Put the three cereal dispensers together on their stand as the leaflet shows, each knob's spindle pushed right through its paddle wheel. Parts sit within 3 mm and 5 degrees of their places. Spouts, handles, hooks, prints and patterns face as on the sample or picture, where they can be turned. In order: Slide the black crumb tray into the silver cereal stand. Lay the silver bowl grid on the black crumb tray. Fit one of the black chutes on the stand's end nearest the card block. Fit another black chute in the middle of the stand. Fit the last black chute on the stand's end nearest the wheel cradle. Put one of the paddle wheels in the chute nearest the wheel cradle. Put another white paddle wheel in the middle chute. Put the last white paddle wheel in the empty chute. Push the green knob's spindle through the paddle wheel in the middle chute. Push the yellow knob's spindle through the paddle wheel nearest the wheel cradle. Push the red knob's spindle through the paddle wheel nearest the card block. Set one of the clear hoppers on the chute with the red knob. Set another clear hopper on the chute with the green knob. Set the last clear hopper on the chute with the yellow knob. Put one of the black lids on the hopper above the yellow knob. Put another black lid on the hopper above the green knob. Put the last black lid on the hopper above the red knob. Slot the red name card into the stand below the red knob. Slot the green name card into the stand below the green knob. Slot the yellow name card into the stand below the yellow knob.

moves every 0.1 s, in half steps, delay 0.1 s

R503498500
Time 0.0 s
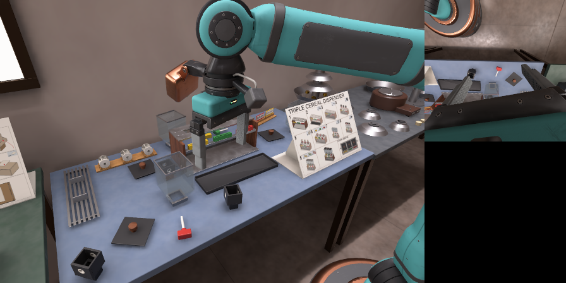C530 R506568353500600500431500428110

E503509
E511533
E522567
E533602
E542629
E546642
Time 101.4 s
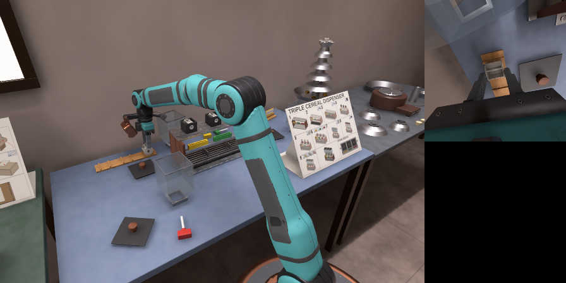C530 R421654505493600495551499414039

R499506497497500505490
R499506497497500505490
R499504497
R501496498
R501484498
R505458499499504506500
R510428499500508504500
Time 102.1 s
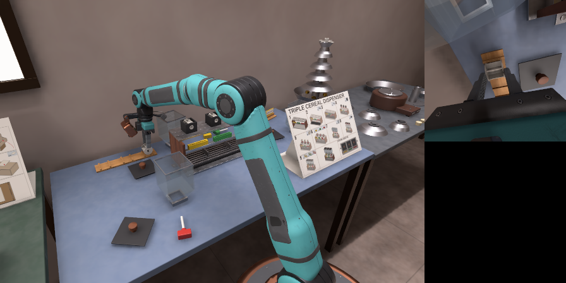C530 R421653505492599494551499414039

R518392501502514501500
R523368504500520500500
R528352506500524500500
R533344506500526500500
R535344505501528498500
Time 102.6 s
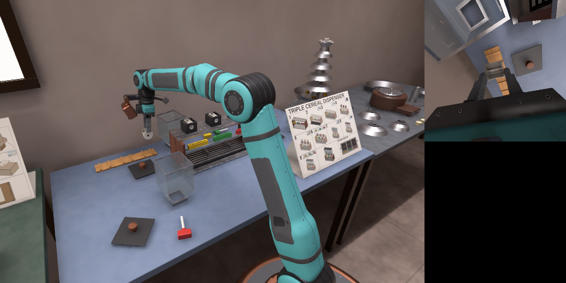C530 R425629506490599495540500408039

R539350505501532498500
R548368507501540498500
R560394511501550498500
R575430513500562498500
R589460516500574498500
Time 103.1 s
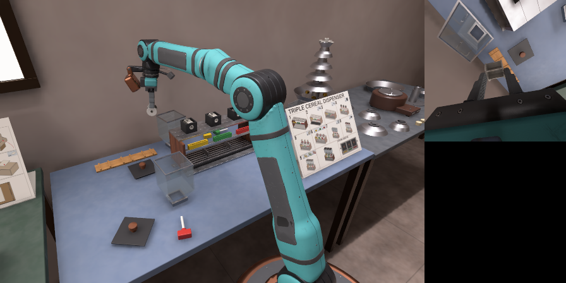C530 R435602507490599498513500401039

R601482519500582498500
R607492519500586496500
R608496518499588496500
R609498517499590496500
R610498518498590496500
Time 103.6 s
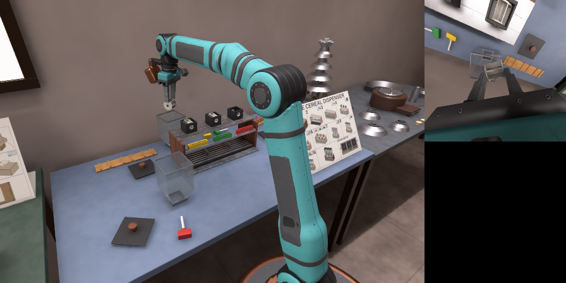C530 R456599511493600503455499411039

R608496517498590497500
R609496519499590496500
R609498517500590497500
R608496516500588497500
R608498517498588499500
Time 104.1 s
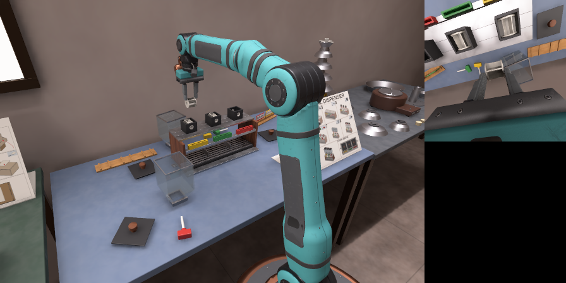C530 R478599516497600505410500457039

R607496517496588499500
R608498516496590499500
R607498515498590498500
R606498515498590498500
R607496515498590498500
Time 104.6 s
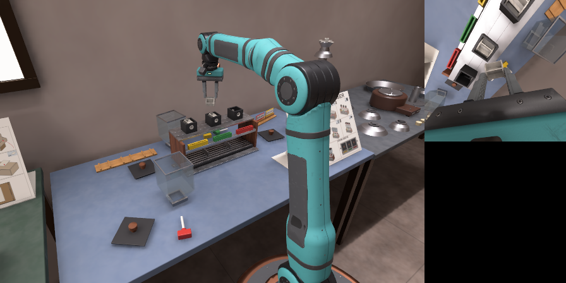C530 R501599520500600504402500520039

R606494514498588501500
R603496513498586501500
R596498513498580501500
R580508512497566500500
R559516509499550499500
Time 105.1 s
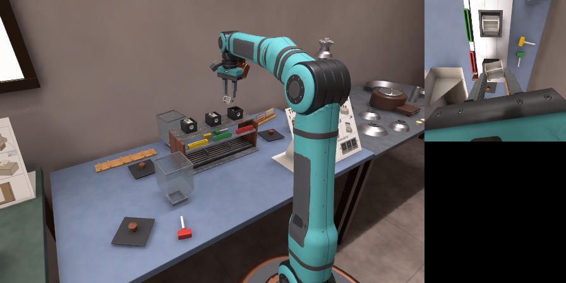C530 R522599523501600501432500574039

R536522504500530500500
R517522500500516500500
R507514497
hold
R499500497
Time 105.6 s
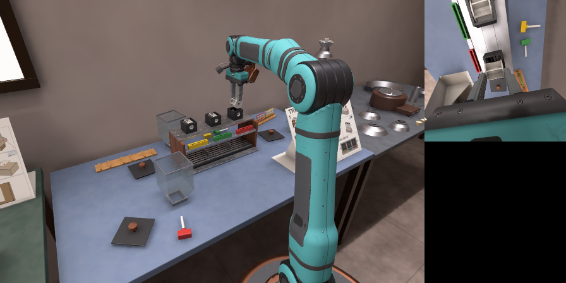C530 R528603524501600500447501585039

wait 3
R498502496
R497510493502502501500
R497526493501502503500
R499538494
R499546497
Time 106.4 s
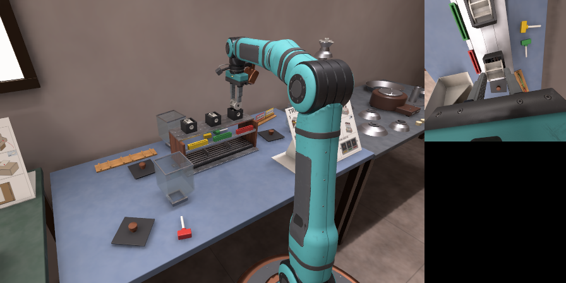C530 R528605524501600500448500585039

R499544497499500502500
R499536497
R499522497
hold
R499502497
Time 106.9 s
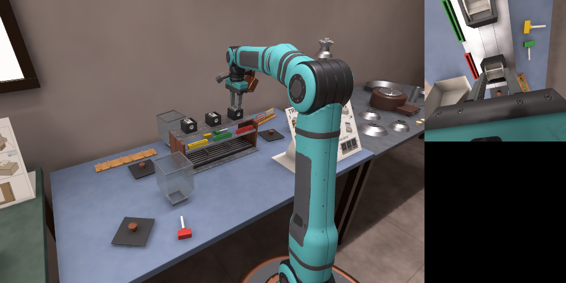C530 R528614524499600500448500585039

hold
hold
R501496498500500500510
R501496498500500500504
hold
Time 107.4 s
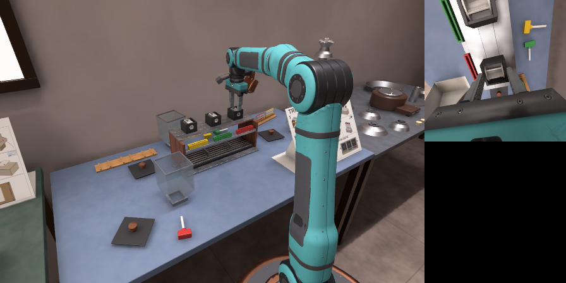C530 R528615524499600500448500585047

R500492496
R500490496
hold
hold
hold
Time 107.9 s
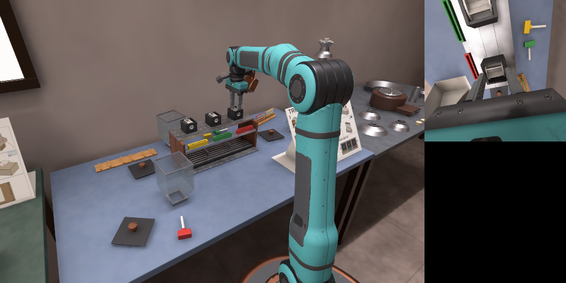C530 R528614524499600500448500585043

R501486498500500500521
R501470498
R502442501500498500500
R502416504500496500500
R502392508
R496384514500496500500
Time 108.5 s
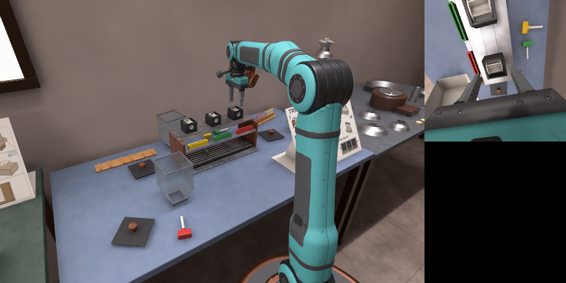C530 R528606524499600499447500585064

R473404523500500500500
R450438534501504498500
R428490546501510498500
R419536557500510500500
R432576566500506500500
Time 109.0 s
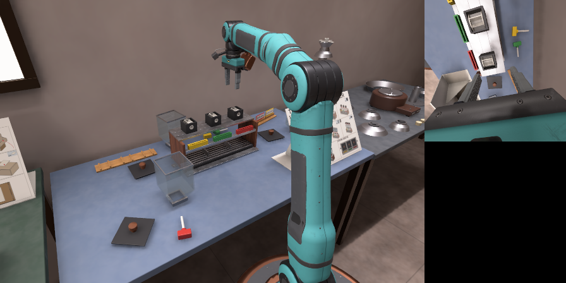C530 R522590530500600500448500585064

R451602571500498500500
R473618570502492501500
R487628566502488501500
R489638557502490501500
R488644546
